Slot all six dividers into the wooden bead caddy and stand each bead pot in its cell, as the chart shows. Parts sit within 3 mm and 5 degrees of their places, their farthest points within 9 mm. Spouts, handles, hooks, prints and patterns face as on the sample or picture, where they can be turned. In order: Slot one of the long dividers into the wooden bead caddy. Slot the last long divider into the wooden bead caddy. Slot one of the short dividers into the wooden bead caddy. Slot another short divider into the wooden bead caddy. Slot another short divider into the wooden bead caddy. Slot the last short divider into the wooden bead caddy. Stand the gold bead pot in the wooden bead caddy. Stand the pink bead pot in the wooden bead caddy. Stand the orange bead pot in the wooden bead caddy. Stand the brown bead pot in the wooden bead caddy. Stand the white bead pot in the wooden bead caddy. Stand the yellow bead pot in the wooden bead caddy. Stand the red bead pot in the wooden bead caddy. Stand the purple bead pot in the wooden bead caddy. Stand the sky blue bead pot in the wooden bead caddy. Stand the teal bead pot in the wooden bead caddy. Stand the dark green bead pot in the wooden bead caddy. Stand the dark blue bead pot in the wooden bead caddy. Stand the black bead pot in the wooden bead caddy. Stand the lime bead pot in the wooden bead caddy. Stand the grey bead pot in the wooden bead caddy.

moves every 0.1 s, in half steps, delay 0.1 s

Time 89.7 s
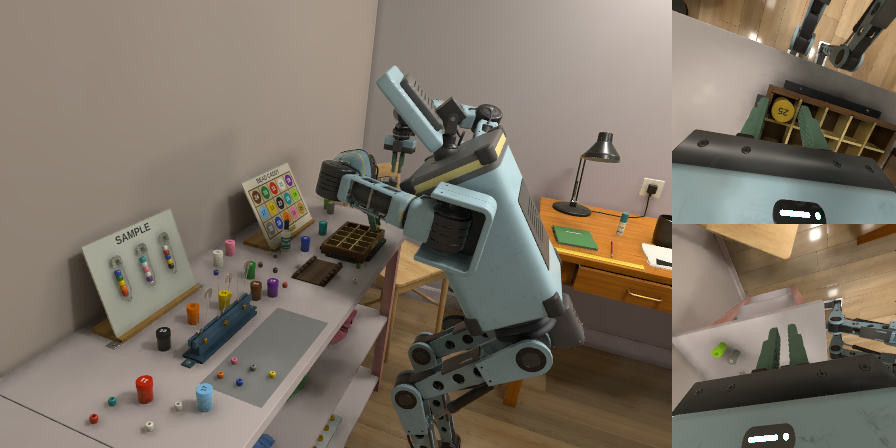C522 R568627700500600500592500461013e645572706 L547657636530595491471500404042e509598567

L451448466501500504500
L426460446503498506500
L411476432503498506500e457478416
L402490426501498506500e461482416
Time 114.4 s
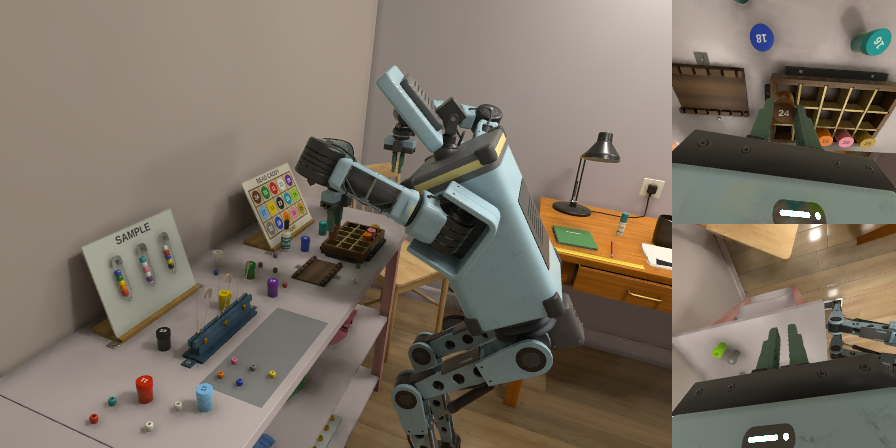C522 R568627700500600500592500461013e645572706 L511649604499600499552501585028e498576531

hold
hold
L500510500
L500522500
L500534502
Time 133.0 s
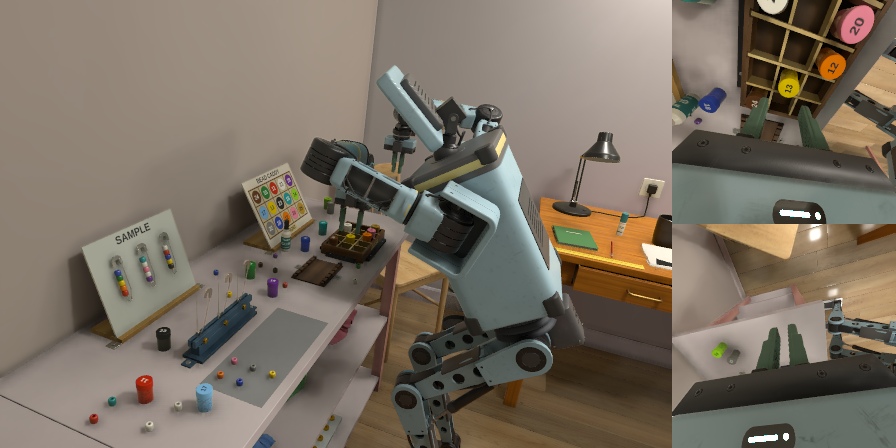C522 R568627700500600500592500461013e645572706 L522650604494599486596501471042e499579541

L457492382506466497500e485494358
L456498380506464499500e497502354
L459500381508462499500e510508350
L457502382508460501500
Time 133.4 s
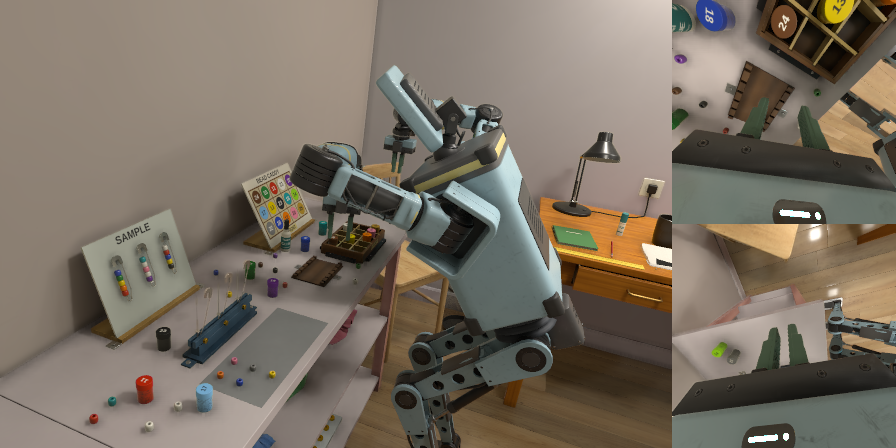C522 R568627700500600500592500461013e645572706 L513647579498599490600501495042e496577511

L457500382506458501500
L457500382506456501500
L455502382509456503500
L455502384509456503500
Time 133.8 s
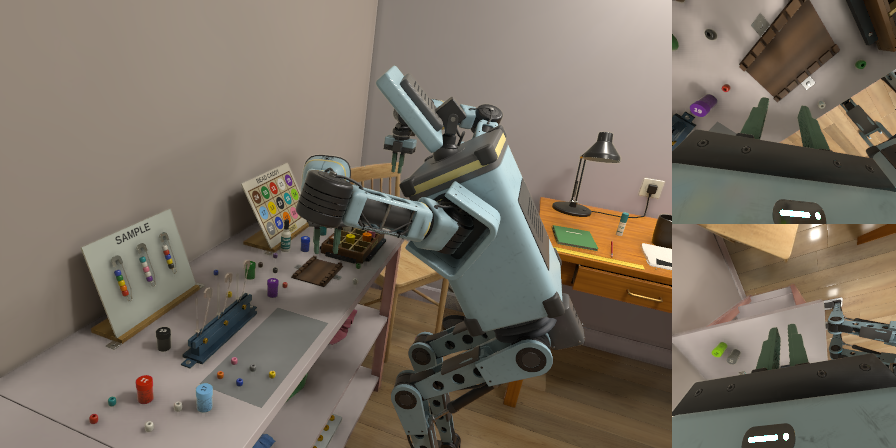C522 R568627700500600500592500461013e645573706 L504647553500600496597501526042e503583479

L455500384507454505500
L453500384507452505500
L453500382507452507500
L451502383507454507500
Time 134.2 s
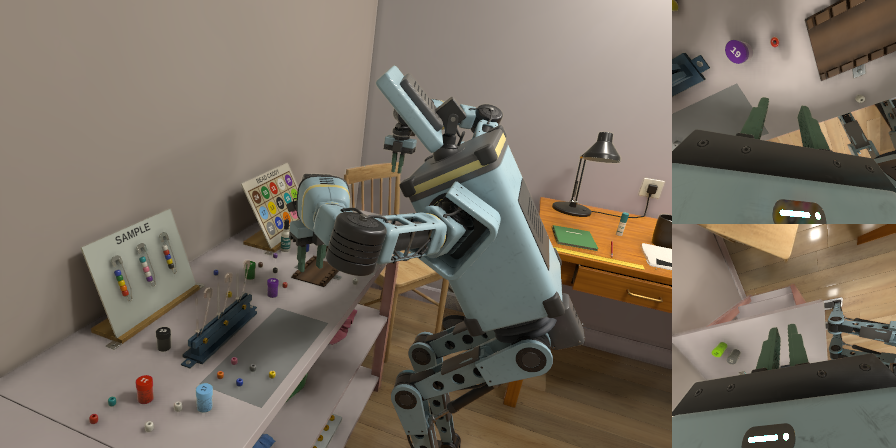C522 R568627700500600500592500461013e645573706 L494647528498600503582500557042e520595454

L451500383505454507500
L451500381505452507500
L451500381504452510500
L451502381504454510500
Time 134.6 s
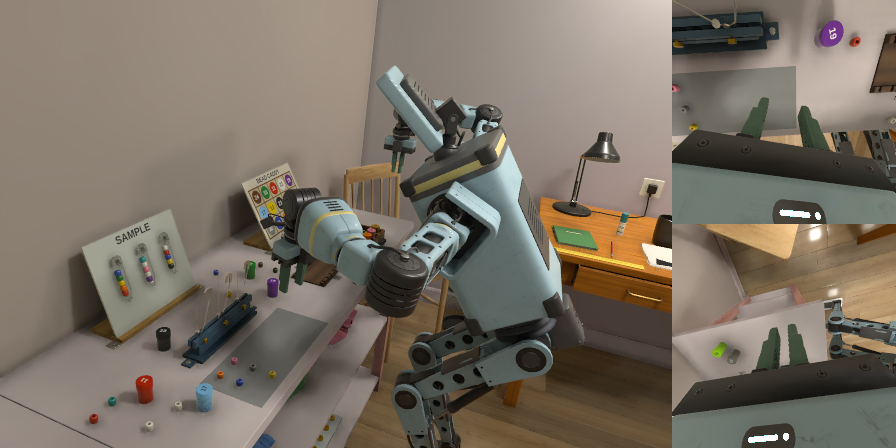C522 R568627700500600500592500461013e645573706 L484647503491599507558500582042e538605441

L450500379502454510500
L450500379502456510500
L448500379502456510500
L444498380500458510500e512508498
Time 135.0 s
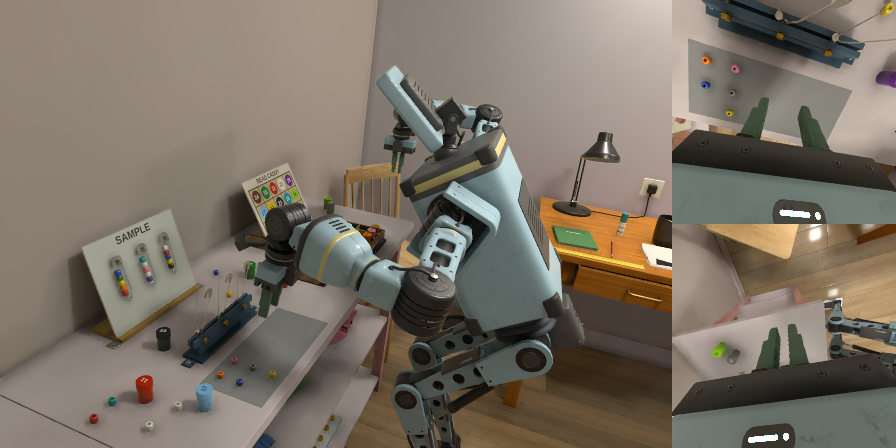C522 R568627700500600500592500461013e645573706 L474648477483598505527500596042e549610437

L435500386500460510500e490504504
L424500392500462510500
L410502402497462509500
L400502414497464509500
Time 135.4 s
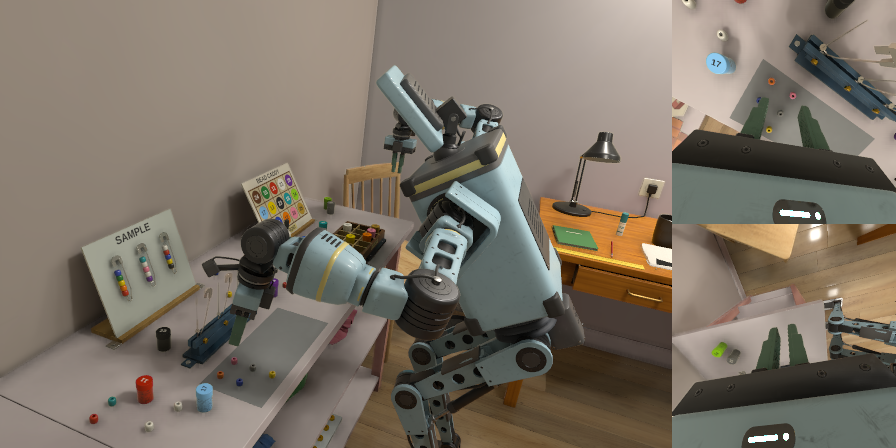C522 R568627700500600500592500461013e645572706 L461648452476597500497499600042e549610437

L393502432497470509500
L391502446497474507500
L399506459497480507500
L411510467497484505500
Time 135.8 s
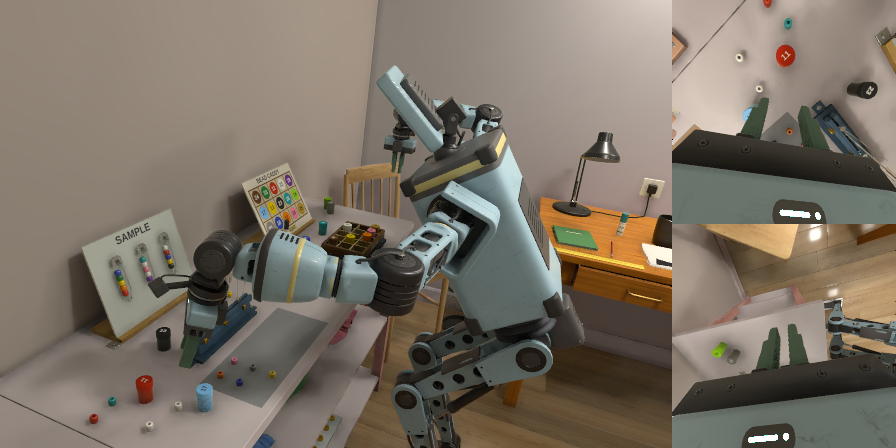C522 R568627700500600500592500461013e645572706 L440649436472596493474499596042e532603444

L435514477
L457516489496498503500
L477512496
hold
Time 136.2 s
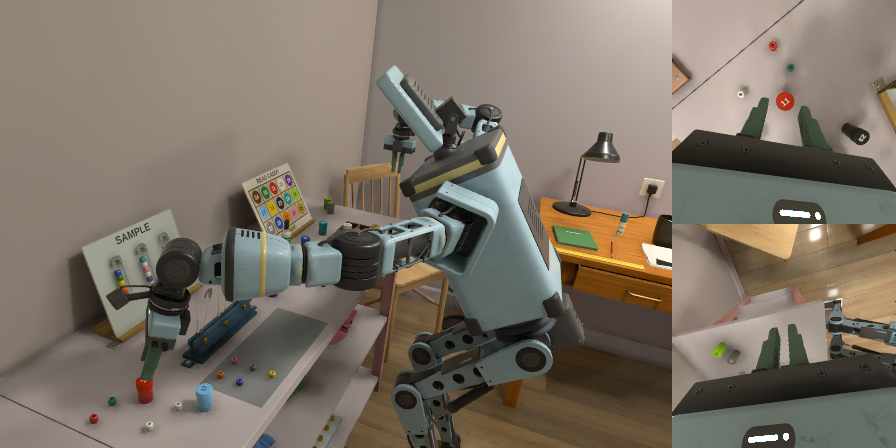C522 R568627700500600500592500461013e645572706 L427652430472595490467500594042e517601456

hold
hold
hold
hold
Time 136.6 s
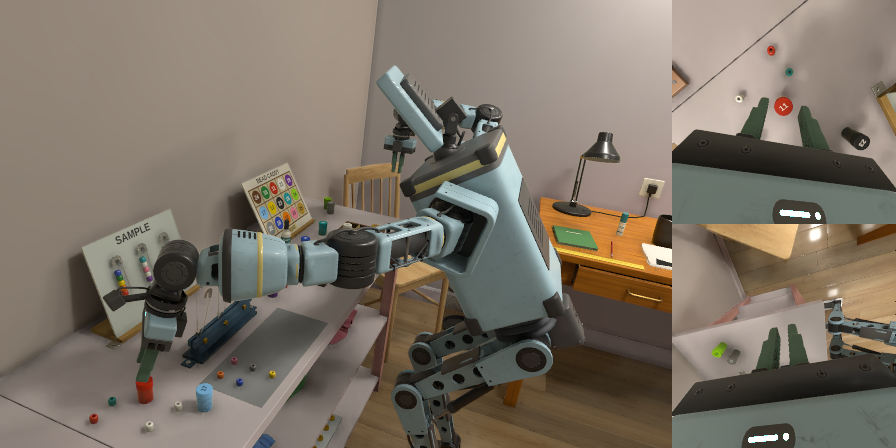C522 R568627700500600500592500461013e645572706 L426652430471595489467500594042e516601457

L498520500
L498540500
L498544500
L500532500
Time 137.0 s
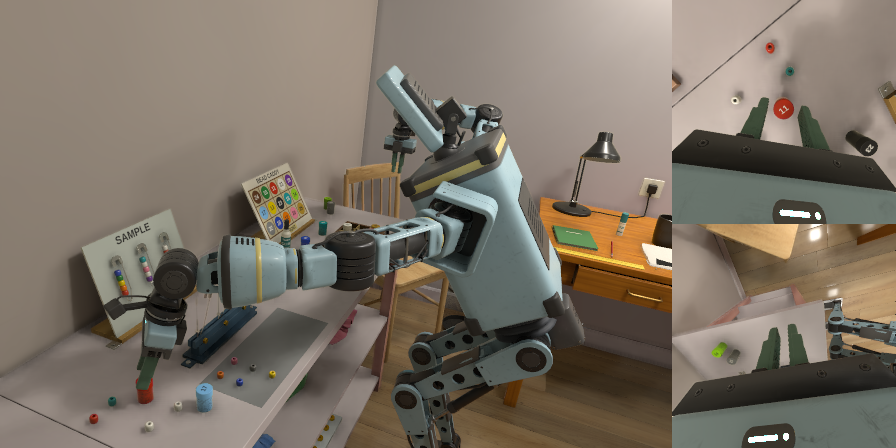C522 R568627700500600500592500461013e645572706 L425658430471595489467501594042e516603457

L500518502
hold
hold
L500500498500500500483
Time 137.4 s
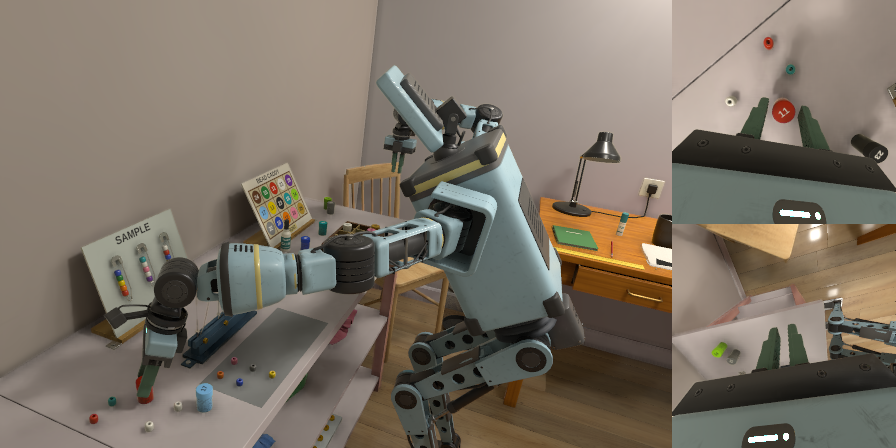C522 R568627700500600500592500461013e645572706 L425661430471595489467500594042e516604457

hold
hold
hold
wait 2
L500480502500500500504
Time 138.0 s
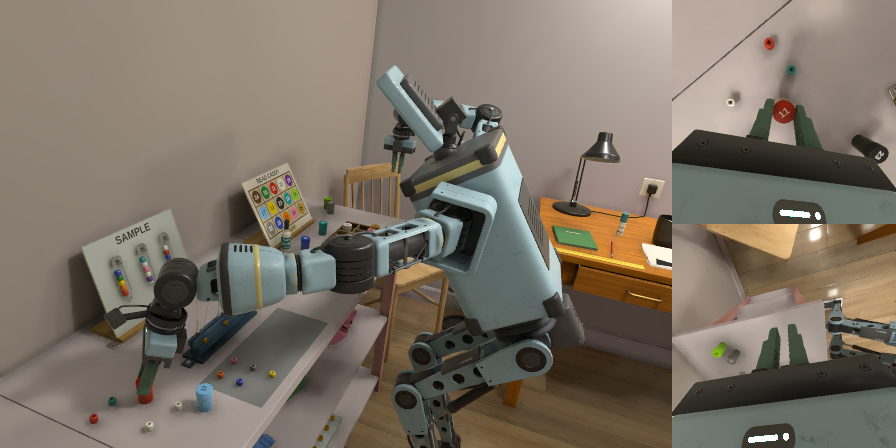C522 R568627700500600500592500461013e645572706 L425661430471595489467500594029e515604457

L500456502500502500500
L507428507500508500500
L515410516500512500500
L532418531500514500500
